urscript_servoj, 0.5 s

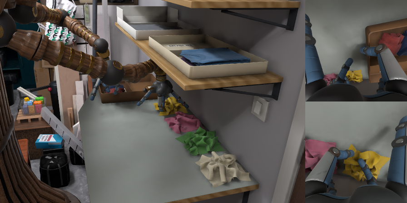R joints -11 60 -61 46 47 -82 -16, 780 184 841, 9 5 -99, 40 91 8, 23, tips 0 -22 178, 142 0 161, 0 21 177, -145 0 159. L joints 76 81 -116 133 55 -73 11, 501 330 903, 18 0 -98, -59 80 -11, 40, tips 0 30 179, 146 0 158, 0 -29 179, -146 0 158. Torso joints 401. Camera 379 -1275 1552, 21 89 -41, 98 -22 3
servoj([-0.1974, 1.0454, -1.0578, 0.7968, 0.8195, -1.4240, -0.2815]) # right
rq_move(225) # right
set_thumb([0.000, -0.022, 0.178]) # right
set_index([0.142, 0.000, 0.161]) # right
set_middle([0.000, 0.021, 0.177]) # right
set_ring([-0.145, 0.000, 0.159]) # right
servoj([1.3326, 1.4125, -2.0304, 2.3148, 0.9647, -1.2699, 0.1862]) # left
rq_move(203) # left
set_thumb([0.000, 0.030, 0.179]) # left
set_index([0.146, 0.000, 0.158]) # left
set_middle([0.000, -0.029, 0.179]) # left
set_ring([-0.146, 0.000, 0.158]) # left
set_torso([0.401])

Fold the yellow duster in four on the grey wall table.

servoj([-0.2173, 1.0380, -1.0617, 0.7399, 0.8215, -1.3794, -0.3692]) # right
rq_move(253) # right
set_thumb([0.000, -0.010, 0.172]) # right
set_index([0.137, 0.000, 0.165]) # right
set_middle([0.000, 0.005, 0.169]) # right
set_ring([-0.141, 0.000, 0.162]) # right
rq_move(202) # left
set_middle([0.000, -0.030, 0.179]) # left
set_ring([-0.146, 0.000, 0.157]) # left
